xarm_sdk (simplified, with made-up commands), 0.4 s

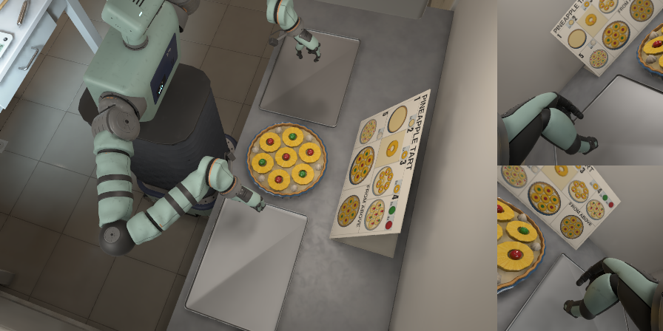R 484 -283 109, 0 0 -100, 98 -19 0, 18, tips 13 18 104, 13 61 105, 5 36 62. L 503 242 135, -1 0 -100, -100 0 1, 24, tips 13 -14 105, 13 -65 106, 5 -37 62. Base. Camera 694 -605 1293, -20 34 -92, 94 32 -9
right.set_servo_cartesian([483.9, -283.0, 109.4, 179.9, -0.2, 79.2])
right.set_gripper_position(194)
right.move_thumb(12.9, 17.8, 104.2)
right.move_index(12.8, 61.3, 105.3)
right.move_middle(5.3, 36.2, 61.9)
left.set_servo_cartesian([503.5, 241.8, 134.9, 179.7, -0.2, -90.3])
left.set_gripper_position(250)
left.move_thumb(12.8, -14.3, 104.7)
left.move_index(13.0, -64.5, 105.5)
left.move_middle(5.0, -36.7, 62.2)
base.move(0.0, 0.0, 0.0)

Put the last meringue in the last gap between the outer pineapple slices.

right.set_servo_cartesian([496.6, -367.4, 130.1, 180.1, -0.1, 86.7])
right.set_gripper_position(193)
right.move_thumb(13.0, 17.6, 104.2)
right.move_index(12.8, 61.2, 105.3)
right.move_middle(5.2, 36.3, 61.4)
left.set_servo_cartesian([503.5, 241.7, 135.0, 179.7, -0.1, -90.3])
left.set_gripper_position(251)
left.move_thumb(13.3, -14.2, 104.7)
left.move_index(13.0, -65.2, 105.5)
left.move_middle(5.2, -36.3, 61.8)
base.move(-0.2, 0.0, 0.0)
